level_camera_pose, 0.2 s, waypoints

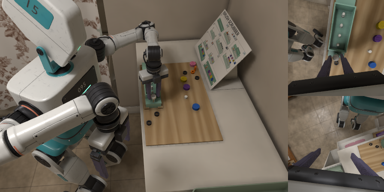R -104 642 349, 0 100 0, 42 0 91, 128. L 28 836 781, 0 100 0, 93 0 38, 36. Base. Camera 926, -2 73 68, 100 2 0
R474660337500600500542500591128 L507709445500600500593500538036 B500500500

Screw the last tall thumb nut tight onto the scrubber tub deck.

L507709445500600500578500562036
